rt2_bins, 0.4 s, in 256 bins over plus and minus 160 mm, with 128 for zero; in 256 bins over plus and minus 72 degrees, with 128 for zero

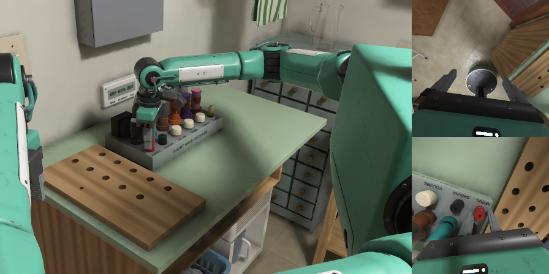R 578 -438 979, 0 0 -100, -2 100 0, 33. L 622 135 1165, 0 0 -100, 0 -100 0, 110. Base. Camera 310 555 1572, 9 -87 -49, -99 -14 6

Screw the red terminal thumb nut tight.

0 128 128 128 128 127 128 255 128 128 128 128 128 128 0 128 128 128
